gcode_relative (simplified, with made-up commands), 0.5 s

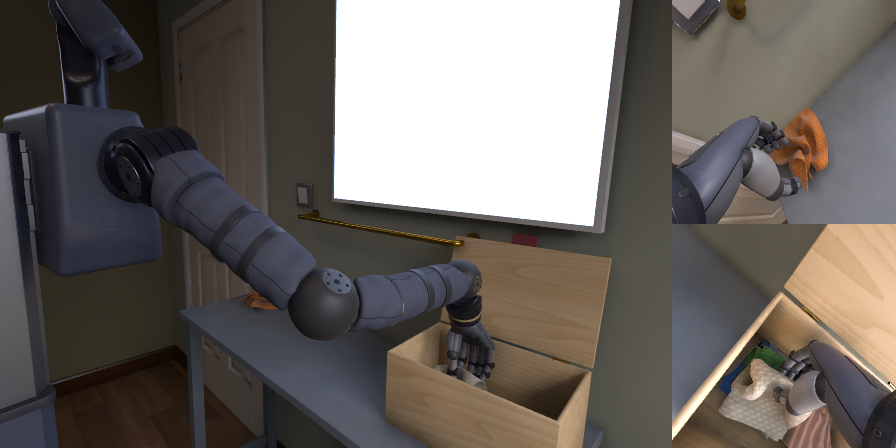R 490 -552 82, -30 2 -95, 95 -8 -30, 15, tips 15 34 124, 21 63 125, 4 64 125, -13 64 122, -28 65 109. L 579 241 153, 6 -2 -100, -94 34 -7, 51, tips 15 -13 125, 21 -80 125, 4 -80 125, -13 -81 121, -28 -82 109. Camera -224 -815 506, 77 62 -15, 63 -77 1

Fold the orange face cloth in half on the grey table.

T1 G91 G1 X0.2 Y-0.3 Z15.8 A-0.3 B-0.8 C0.0 S37.8
T1 M100 (thumb) 0.2 -5.4 0.1
T1 M100 (index) 0.1 4.6 0.1
T1 M100 (middle) 0.2 5.1 0.1
T1 M100 (ring) -0.1 5.1 0.1
T1 M100 (little) 0.5 7.9 0.3
T2 G91 G1 X0.0 Y0.0 Z0.0 A0.0 B0.0 C0.0 S51.8
